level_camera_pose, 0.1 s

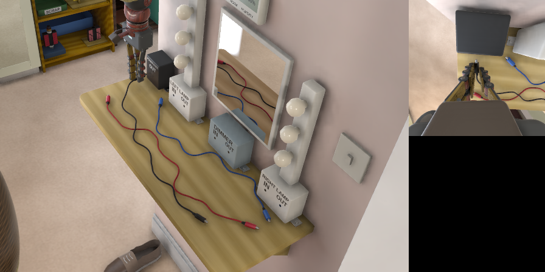R -133 1014 1351, 0 100 1, 66 0 -75, 11. Base. Camera 1990, 5 68 73, 100 -8 0
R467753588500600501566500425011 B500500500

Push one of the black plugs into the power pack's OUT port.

R468754588501600500558500418000
